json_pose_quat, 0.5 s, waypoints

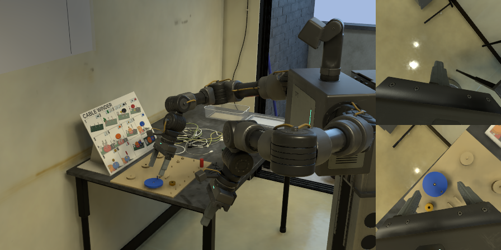R 615 -341 79, 39 16 -91, 37 -93 0, 91. L 507 291 202, 42 0 -91, 0 -100 0, 0. Base. Camera 699 1454 925, -11 -93 -34, -99 12 0
{"right": {"position": [0.615, -0.341, 0.079], "rotation": [0.043, -0.959, -0.184, -0.211], "gripper": 0.091}, "left": {"position": [0.507, 0.291, 0.202], "rotation": [0.002, -0.977, 0.000, -0.215], "gripper": 0.000}, "base": [0.000, 0.000, 0.000]}

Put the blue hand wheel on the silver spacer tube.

{"right": {"position": [0.627, -0.323, 0.059], "rotation": [0.042, -0.958, -0.185, -0.213]}, "left": {"position": [0.507, 0.290, 0.202]}}
